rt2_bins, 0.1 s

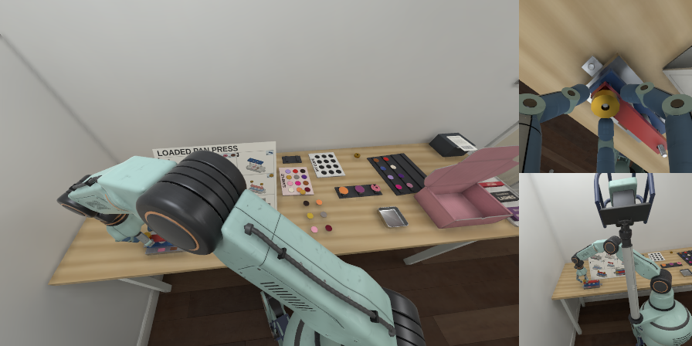R 376 479 75, 1 0 -100, 5 -100 0, 37, tips 0 -27 147, 23 13 146, -23 14 146. Base. Camera 50 185 659, 61 -21 -77, -33 -95 0

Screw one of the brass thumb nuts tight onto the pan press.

0 128 128 128 128 127 168 187 128 128 128 128 128 128 128 128 128 128 128 128
